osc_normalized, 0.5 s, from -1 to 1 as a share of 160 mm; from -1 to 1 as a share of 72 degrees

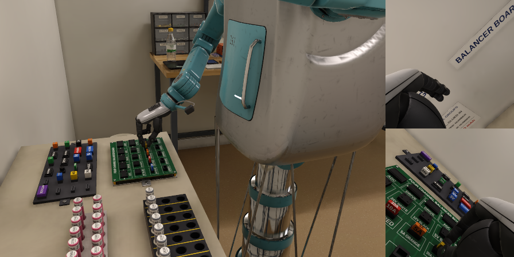R 306 -266 38, 15 0 -99, 99 -3 15, 0, tips 15 42 123, 16 55 125, 7 45 63. L 516 -36 506, 0 0 -100, -100 0 0, 96, tips 15 12 123, 21 -106 124, 4 -106 125. Base. Camera 397 654 476, -23 -89 -39, -97 25 0

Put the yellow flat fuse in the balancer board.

[-0.014, 0.002, -0.038, 0.001, -0.013, -0.006, 1.00, 0.000, 0.007, -0.006, 0.000, -0.007, -0.006, 0.000, 0.000, 0.000, 0.000, 0.000, 0.000, 0.000, 0.000, 0.000, -1.00, 0.000, 0.000, 0.000, 0.000, 0.000, 0.000, 0.000, 0.000, 0.000, 0.000, 0.000, 0.000]
